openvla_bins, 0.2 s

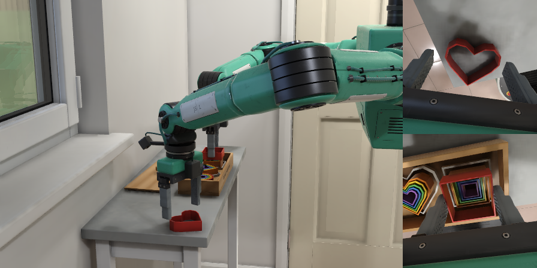R 37 50 1615, 1 97 23, 19 -23 95, 60. L -45 166 1198, 2 97 23, 60 -20 78, 94. Base. Camera 484, -1 -97 -23

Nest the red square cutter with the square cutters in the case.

128 128 128 128 128 128 116 128 131 129 128 128 128 219 128 128 128
